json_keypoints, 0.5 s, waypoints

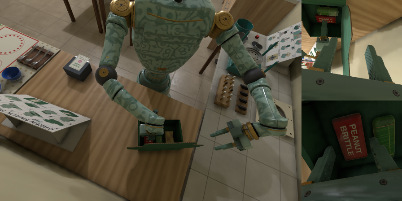R 569 -71 815, 1 0 -100, -4 100 0, 58. L 629 198 996, 17 -67 -73, 98 4 19, 47. Base. Camera 746 -153 1587, -45 10 -89, -1 99 12
{"right": {"points": [568.1, -71.4, 934.6, 570.4, -110.4, 814.6, 567.4, -32.1, 814.6]}, "left": {"points": [609.4, 278.4, 1083.4, 662.4, 199.8, 1002.5, 596.4, 197.0, 989.9]}, "base": [0.0, 0.0, 0.000]}

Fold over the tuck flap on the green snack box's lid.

{"right": {"points": [536.7, -71.8, 1047.5, 554.2, -93.5, 927.1, 543.4, -35.6, 929.5]}, "left": {"points": [635.6, 236.6, 1037.7, 654.5, 157.2, 948.1, 620.4, 155.1, 949.3]}, "base": [0.2, 0.0, 0.000]}
